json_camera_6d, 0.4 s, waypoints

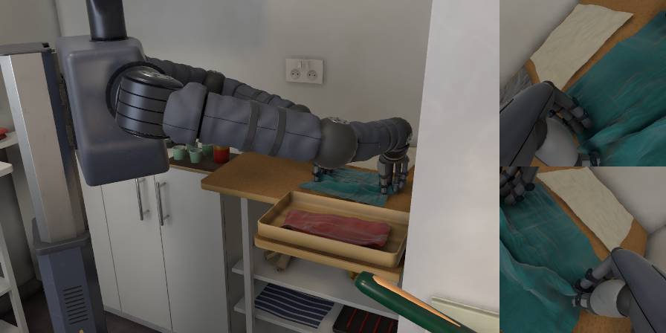R 365 59 1278, 3 92 39, 29 -38 88, 0, tips 15 42 126, 23 54 127, 4 55 127, -13 47 121, -28 49 109. L 220 22 1387, 5 92 38, -68 31 -67, 31, tips 13 -10 124, 21 -56 125, 4 -57 125, -12 -57 122, -28 -60 109. Base. Camera 1421, -3 -93 -37
{"right": {"position": [0.365, 0.059, 1.278], "rotation": [-0.957, -0.084, 0.277, 0.288, -0.380, 0.879], "gripper": 0.000, "thumb": [0.015, 0.042, 0.126], "index": [0.023, 0.054, 0.127], "middle": [0.004, 0.055, 0.127], "ring": [-0.013, 0.047, 0.121], "little": [-0.028, 0.049, 0.109]}, "left": {"position": [0.220, 0.022, 1.387], "rotation": [0.733, 0.229, -0.640, -0.678, 0.312, -0.665], "gripper": 0.031, "thumb": [0.013, -0.010, 0.124], "index": [0.021, -0.056, 0.125], "middle": [0.004, -0.057, 0.125], "ring": [-0.012, -0.057, 0.122], "little": [-0.028, -0.060, 0.109]}, "base": [0.000, 0.000, 0.000]}

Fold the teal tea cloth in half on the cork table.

{"right": {"position": [0.365, 0.065, 1.278], "rotation": [-0.957, -0.087, 0.276, 0.289, -0.372, 0.882], "gripper": 0.000, "thumb": [0.017, 0.064, 0.118], "index": [0.020, 0.038, 0.121], "middle": [0.004, 0.047, 0.123], "ring": [-0.013, 0.047, 0.121], "little": [-0.027, 0.049, 0.109]}, "left": {"position": [0.220, 0.025, 1.388], "rotation": [0.733, 0.232, -0.639, -0.679, 0.308, -0.667], "gripper": 0.029, "thumb": [0.013, -0.015, 0.124], "index": [0.021, -0.056, 0.126], "middle": [0.004, -0.057, 0.125], "ring": [-0.012, -0.057, 0.121], "little": [-0.027, -0.060, 0.109]}, "base": [0.000, 0.000, 0.000]}
